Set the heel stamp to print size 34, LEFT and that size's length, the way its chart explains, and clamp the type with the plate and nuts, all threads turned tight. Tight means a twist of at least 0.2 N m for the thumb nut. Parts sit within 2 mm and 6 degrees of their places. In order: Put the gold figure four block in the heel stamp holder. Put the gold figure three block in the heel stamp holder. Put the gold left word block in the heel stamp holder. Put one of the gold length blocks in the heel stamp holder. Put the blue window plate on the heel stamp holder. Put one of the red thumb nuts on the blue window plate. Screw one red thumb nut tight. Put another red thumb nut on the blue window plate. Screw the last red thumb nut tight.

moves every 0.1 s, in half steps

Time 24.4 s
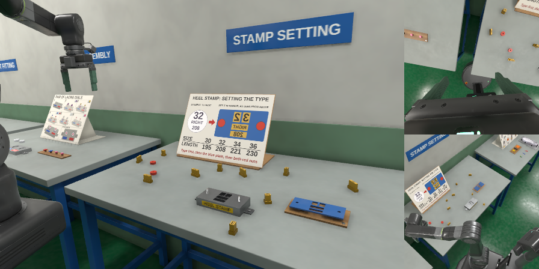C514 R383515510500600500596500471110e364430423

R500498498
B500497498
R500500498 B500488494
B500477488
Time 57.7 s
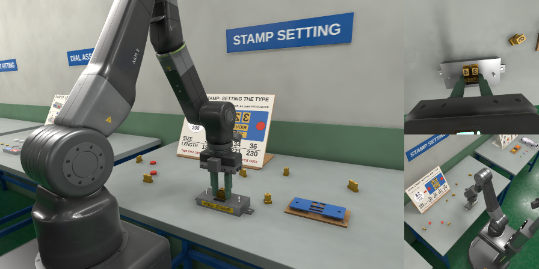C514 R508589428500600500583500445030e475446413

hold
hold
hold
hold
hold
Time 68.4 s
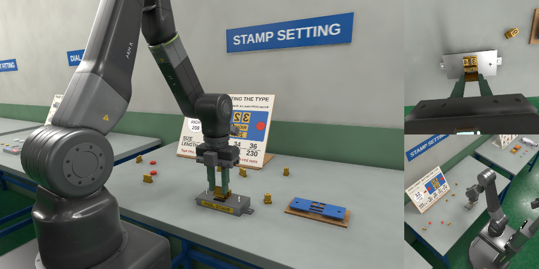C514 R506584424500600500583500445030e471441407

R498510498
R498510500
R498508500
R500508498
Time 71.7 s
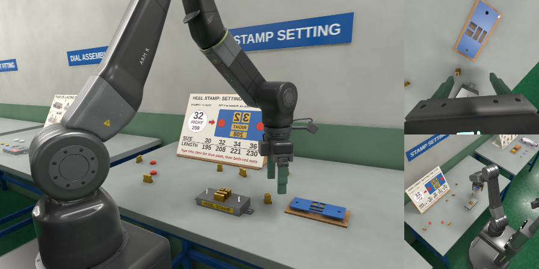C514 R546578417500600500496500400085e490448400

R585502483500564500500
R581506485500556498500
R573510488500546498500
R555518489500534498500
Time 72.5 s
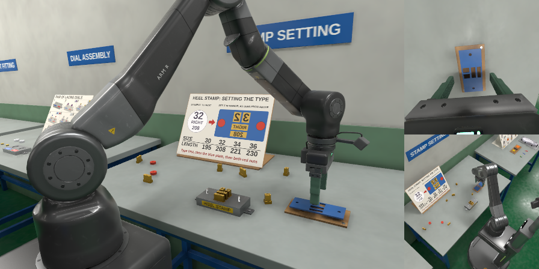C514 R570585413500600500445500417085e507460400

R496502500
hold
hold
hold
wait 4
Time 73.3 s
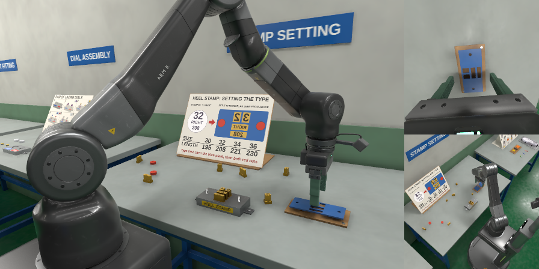C514 R570586413500600500445500416085e507460400

R496508498
R496520498
R498528498
R498528498
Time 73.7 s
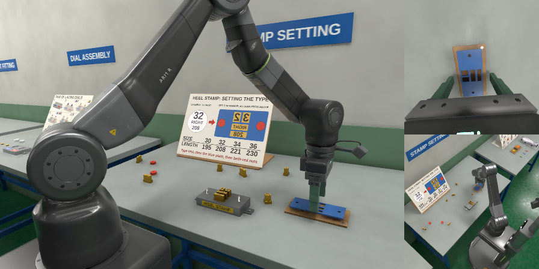C514 R570591413500600500445500416085e509462401

R498520500
R498512500
R498506500
hold
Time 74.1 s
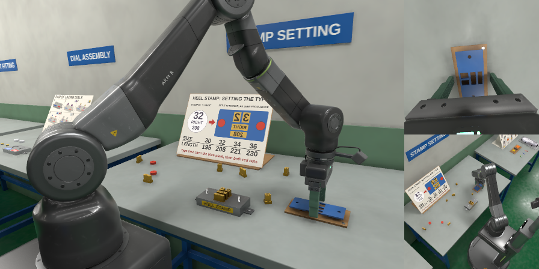C514 R570594413500600500445500416085e510464402

hold
R498496500500500500460
R498498500500500500460
R498498498500500500460
R498498498500500500460
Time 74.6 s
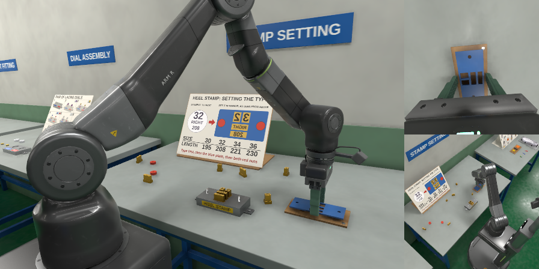C514 R570594413500600500445500416058e510465402

R498498500500500500460
R496498500500500500490
R496498500500500500490
R498498500500500500490
hold
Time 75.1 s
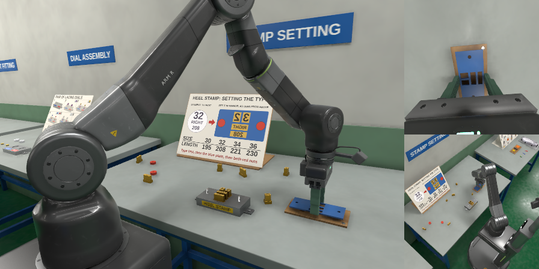C514 R570594413500600500445499416057e510465402

hold
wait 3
R496486498
R496472498
R486452503
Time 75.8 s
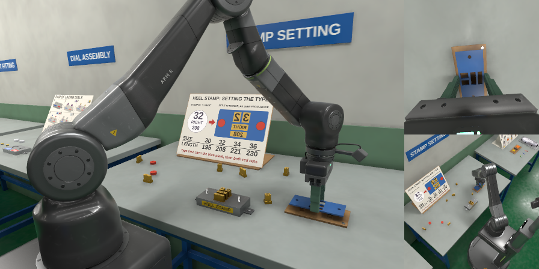C514 R570591413500600500445500416057e509463401

R472440508
R445440513
R415450521
R393464528
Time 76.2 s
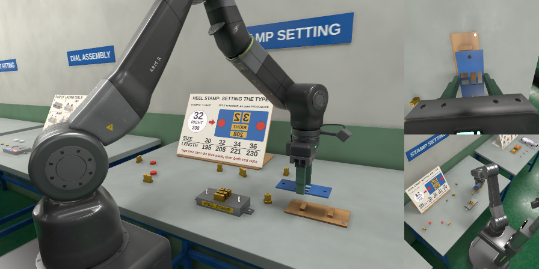C514 R558579416500600500445500416057e497452400

R384476531
R380486531
R380492531502500500500
R383498529
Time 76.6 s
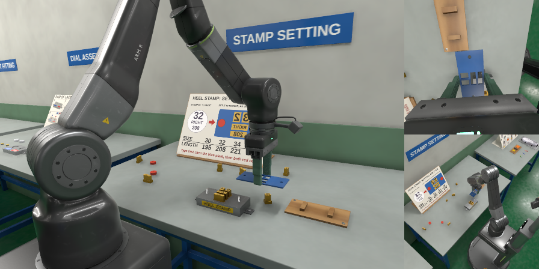C514 R532575423500600500445500416057e480443401

R391502526
R409506523
R427512520
R451524513
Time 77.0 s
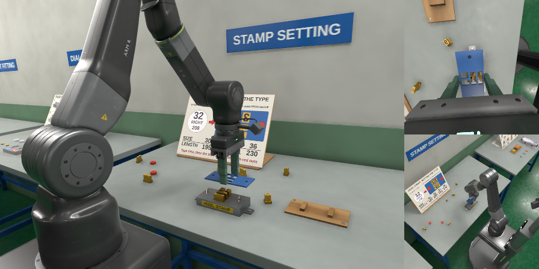C514 R512577428501600500445500416057e470440404

R474532506
R490528501
R496518500
R498508500
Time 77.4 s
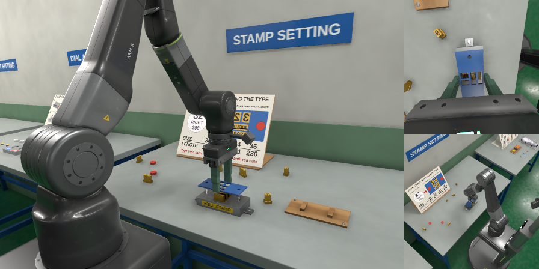C514 R509583429500600500445500416057e471442409

hold
hold
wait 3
R500500498
hold
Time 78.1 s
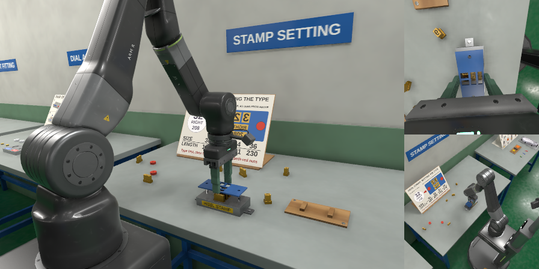C514 R509584429500600500445500416057e472442409

R500498498
hold
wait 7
R498502498
R498506498
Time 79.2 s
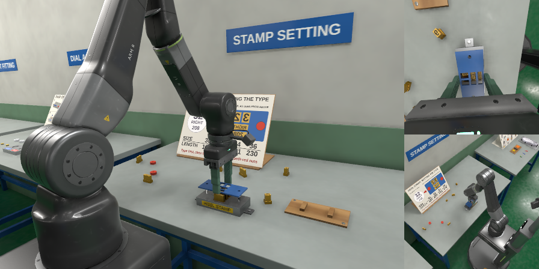C514 R509584429500600500445500416057e472443409

R498508498
R498508498
R498508498
R500508498
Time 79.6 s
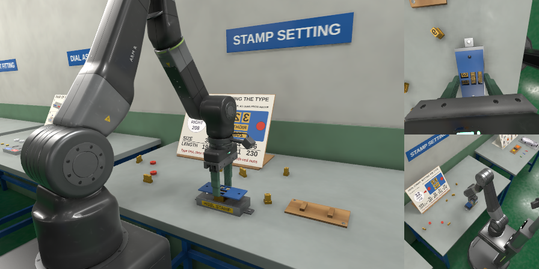C514 R509586429500600500445500416057e473444411

R500508498
R498508498
R498508498
R498508498
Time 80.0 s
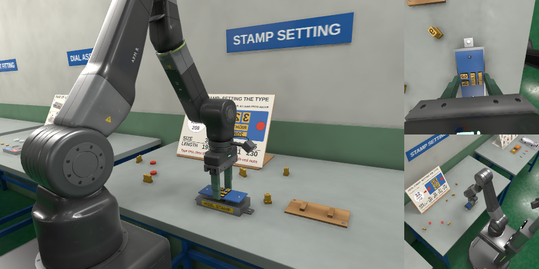C514 R509588429500600500445500416057e474445412

R500508498
R498508500
R498508500
R498506498
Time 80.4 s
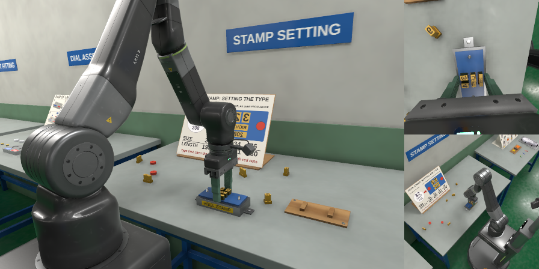C514 R509590429500600500445500416057e476446414

hold
R500500498
hold
hold
R498500500500500500510
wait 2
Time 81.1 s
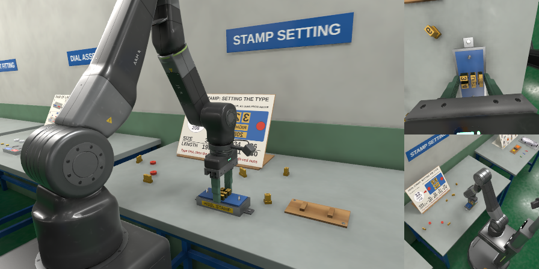C514 R509591429500600500445500416057e476447414

hold
hold
hold
R498486498
R498470500500498500484
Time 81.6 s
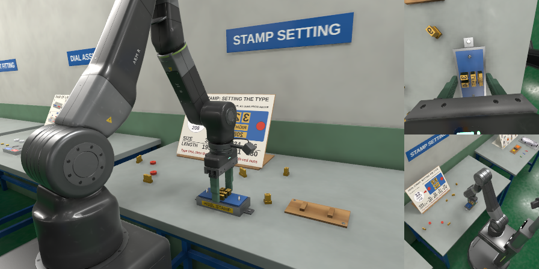C514 R509589429500600500445500416067e475446413

R491454511500492500500
R478446527500484500500
R459454552500474500500
R442466576500464500500
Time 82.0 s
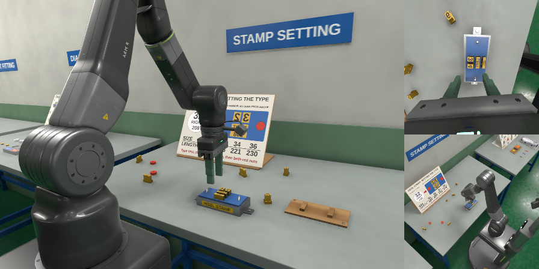C514 R502579438500600500459500409051e466441409

R435478588500456500500
R433488592500450500500
R435496590500446502500
R437498588500444502500
